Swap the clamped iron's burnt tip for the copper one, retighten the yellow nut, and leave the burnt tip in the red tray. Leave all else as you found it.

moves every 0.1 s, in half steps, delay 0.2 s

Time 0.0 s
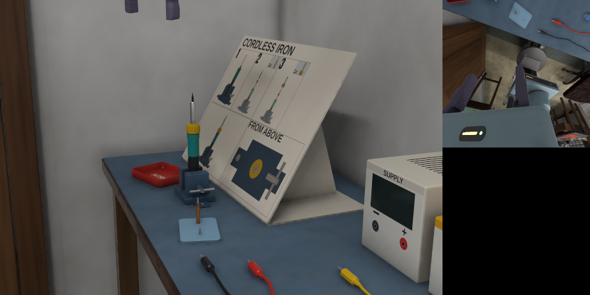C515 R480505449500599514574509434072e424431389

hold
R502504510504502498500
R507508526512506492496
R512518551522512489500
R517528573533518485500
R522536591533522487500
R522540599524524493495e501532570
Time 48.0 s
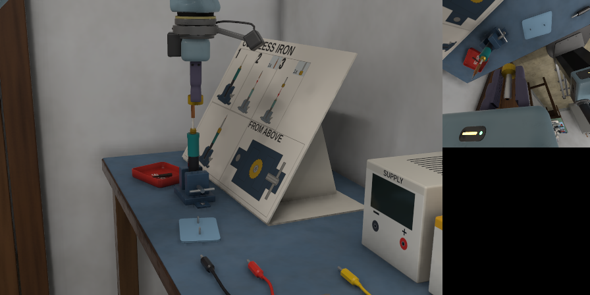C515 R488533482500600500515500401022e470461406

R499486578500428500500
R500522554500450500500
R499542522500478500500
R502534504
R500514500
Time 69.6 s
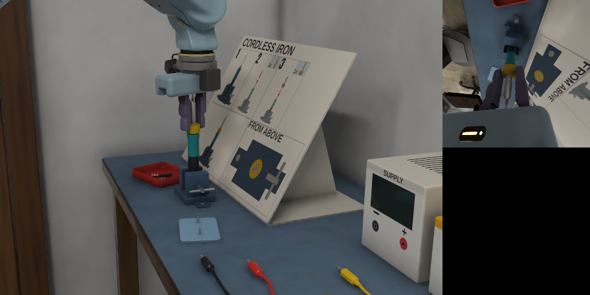C515 R488554501499600500585500553022e441478440

R501502486500618500500
R498502488500610498500
R496502490500592498500
R496500492500574498500
R496500494498560500500
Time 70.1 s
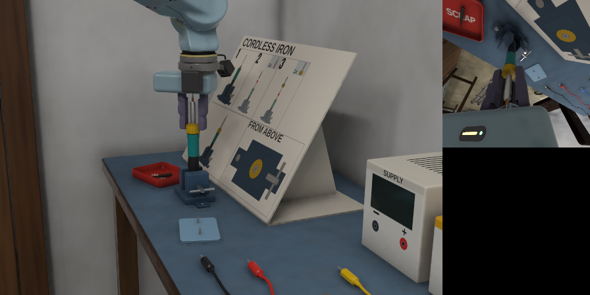C515 R488554499500600500592501461022e435479442

R496500496498548500500
R496500496500540500500
R496500498500530500500
R498500500500518500500
hold
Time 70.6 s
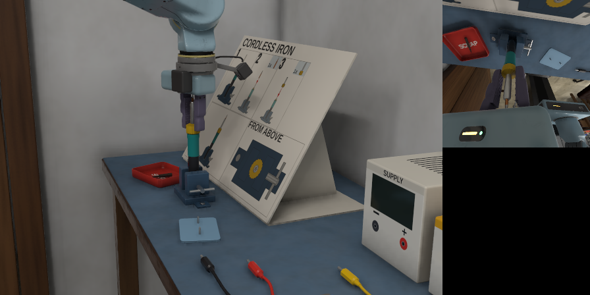C515 R487554497499600500563501423022e430481444

hold
R500500500500502500521
hold
hold
hold
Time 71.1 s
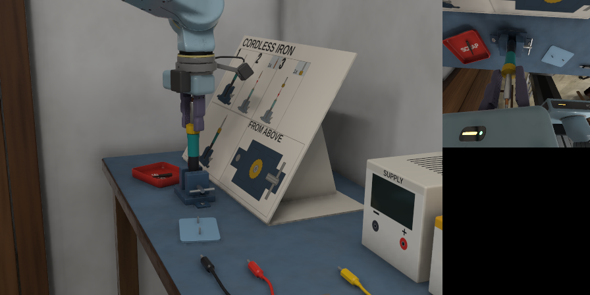C515 R487554497499600500560500420029e429481445

R500498500
R500480498
R502454496
R506428492502498498500
R508414488504494498509
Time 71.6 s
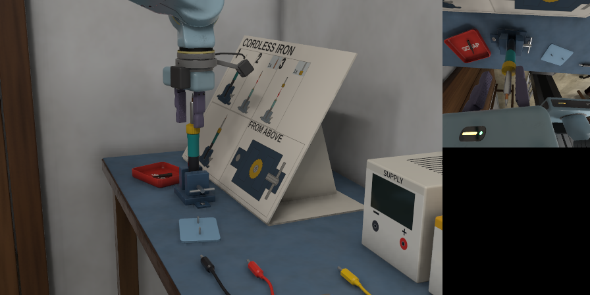C515 R487551497499600500559500419043e429480444

R503426480514478491500
R499448474525458483517
R491466472529450475500
R491472474529448471508
R487474471527448469500
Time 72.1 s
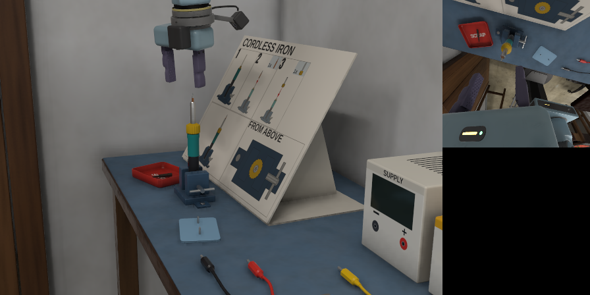C515 R488534492507599514576504435060e426464435

R487472469525452467505
R485474469519464473500
R483478471513476480500
R491488482506488488500
R496496492502496496500
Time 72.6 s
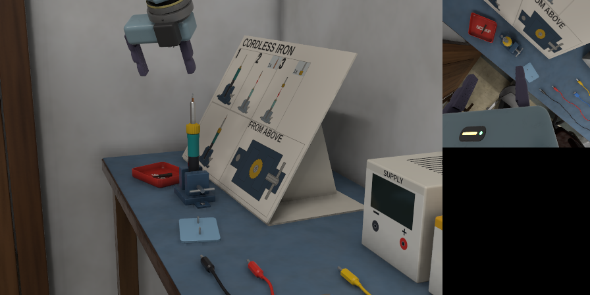C515 R484527484522588542595491470072e421444415

R500502500
hold
hold
hold
hold
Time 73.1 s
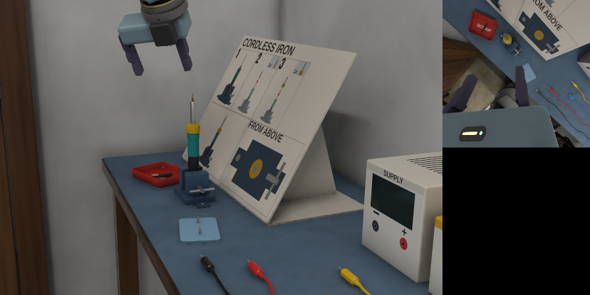C515 R483526482523587544596488474072e421441411

hold
hold
hold
hold
hold
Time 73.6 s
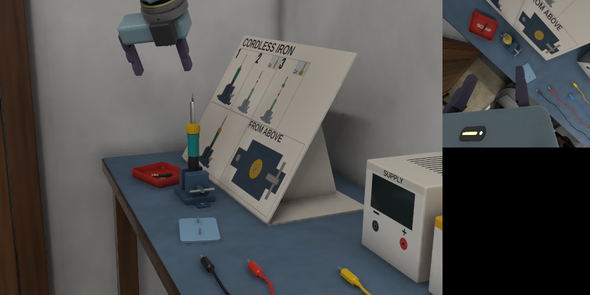C515 R483526482523587544596488473072e421441411

done
